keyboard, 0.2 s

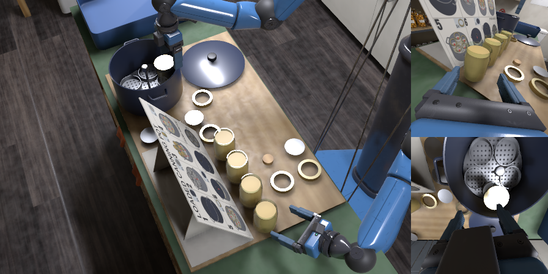R -184 1108 1093, -3 100 -4, -55 1 83, 76. L 141 1220 549, -75 33 58, 61 -1 79, 86. Base. Camera 1288, -5 82 57, 100 6 0

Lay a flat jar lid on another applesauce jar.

R> d39 f1 s30 q8 j2 L> a7 s2 q1
